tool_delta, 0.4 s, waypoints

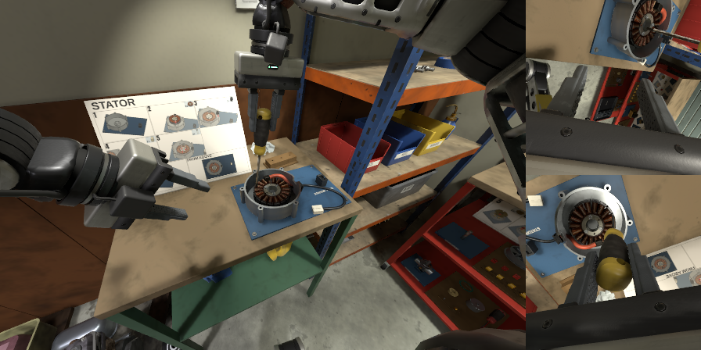R 0 156 348, -10 99 -4, -96 -10 -27, 32. L -128 234 208, 52 75 41, 64 -66 40, 57. Base. Head -14 40. Camera 419, 0 65 76, 100 0 0

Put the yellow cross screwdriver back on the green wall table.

R549536517476510528490 L494522492486490408500 B500500500
